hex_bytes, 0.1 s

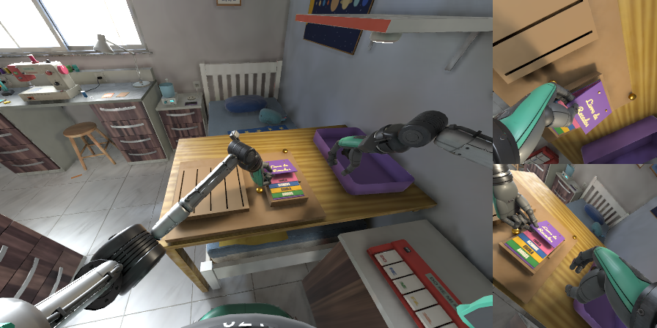R 296 366 374, 0 100 0, -33 0 94, 32, tips 15 24 124, 24 70 126, 6 71 125, -10 40 66, -21 39 59. L 104 449 445, 83 35 42, 38 -93 2, 0, tips 20 -60 116, 19 -72 127, 5 -66 124, -10 -40 66, -22 -39 59. Base. Head -2 41. Camera 556, 0 69 73, 100 0 0

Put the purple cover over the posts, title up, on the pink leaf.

800800800800800800AB08008008008008008008008008008008008008008008007F57F87FF800800800FFF773A709827F66B78307FB793830800800800800800800800800800800800
